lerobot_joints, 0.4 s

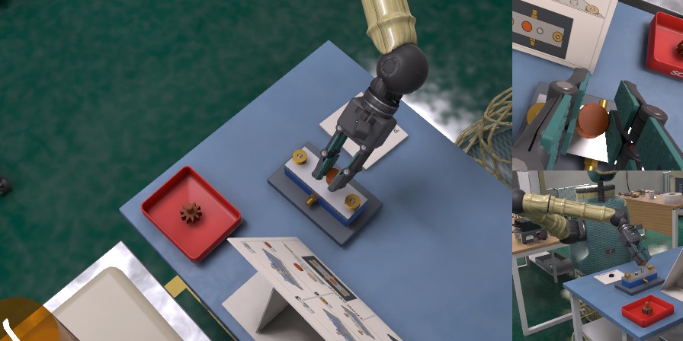R joints 129 34 68 124 -107 -56 -103, 691 36 129, 65 28 -71, 39 -92 0, 27. Torso joints 433. Camera 999 560 1360, -13 -43 -89, -93 38 -4
{"j1.pos": 129.0, "j2.pos": 33.8, "j3.pos": 68.1, "j4.pos": 124.0, "j5.pos": -107.4, "j6.pos": -56.1, "j7.pos": -102.7, "grip.pos": 24, "t1.pos": 432.9}

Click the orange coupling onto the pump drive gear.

{"j1.pos": 127.7, "j2.pos": 33.8, "j3.pos": 67.6, "j4.pos": 124.7, "j5.pos": -109.6, "j6.pos": -56.1, "j7.pos": -101.3, "grip.pos": 13, "t1.pos": 433.3}
